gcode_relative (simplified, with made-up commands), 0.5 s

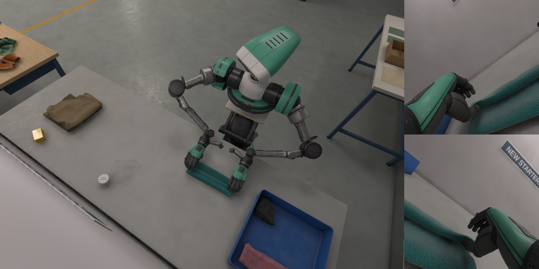R 560 -101 50, 62 -1 -78, 78 -1 62, 28, tips 15 25 124, 21 68 125, 4 68 125, -12 69 121, -27 71 109. L 554 141 49, 62 0 -78, -78 0 -62, 26, tips 15 -26 124, 21 -68 125, 4 -68 125, -13 -68 121, -28 -70 109. Base. Camera 1018 168 1161, -51 -25 -82, -50 86 5

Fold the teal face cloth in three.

T1 G91 G1 X-1.4 Y0.5 Z3.3 A0.1 B0.5 C0.0 S41.2
T1 M100 (thumb) -0.2 -4.2 -0.1
T1 M100 (index) 0.0 3.2 0.0
T1 M100 (middle) 0.0 3.2 0.0
T1 M100 (ring) 0.0 3.2 0.1
T1 M100 (little) 0.0 3.2 0.1
T2 G91 G1 X-1.9 Y0.6 Z3.1 A0.1 B0.5 C0.0 S40.2
T2 M100 (thumb) -0.2 2.6 0.1
T2 M100 (index) 0.0 -2.8 0.2
T2 M100 (middle) -0.1 -3.2 0.2
T2 M100 (ring) 0.0 -3.3 0.1
T2 M100 (little) 0.1 -3.4 0.1
